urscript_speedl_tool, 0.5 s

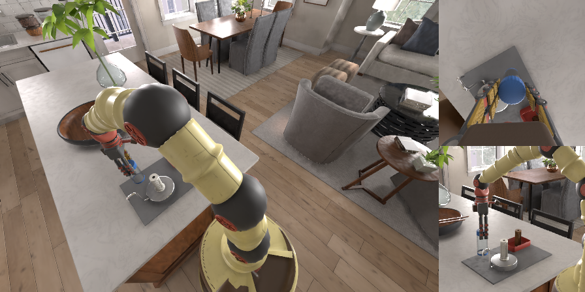R -416 665 418, -1 100 0, -31 -1 95, 56. Camera 834, 0 77 63, 100 -1 0

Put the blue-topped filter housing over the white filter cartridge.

speedl(in_tool([-0.011, -0.010, -0.189, 0.00, -0.01, -0.69]), a=5)
rq_move(165)
